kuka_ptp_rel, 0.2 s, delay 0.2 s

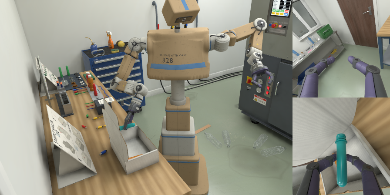R joints 27 27 -38 107 -32 -94 -105, 483 -290 136, 60 -34 -72, -77 0 -64, 16, tips 0 -16 146, 0 16 146. L joints 64 126 -116 144 30 -9 130, 313 478 322, 96 -1 -29, -14 -89 -43, 32, tips 0 25 146, 0 -24 147. Torso joints 635. Base. Camera 1524 20 865, -88 -15 -45, -13 99 -7

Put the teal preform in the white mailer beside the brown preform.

R: PTP_REL {A1 7.13, A2 -2.49, A3 -6.19, A4 -9.91, A5 -1.85, A6 6.93, A7 -4.79}
R: GRIP(0.7)
L: PTP_REL {A1 0.00, A2 0.10, A3 -0.07, A4 0.09, A5 0.04, A6 0.05, A7 -0.09}
L: GRIP(32.4)
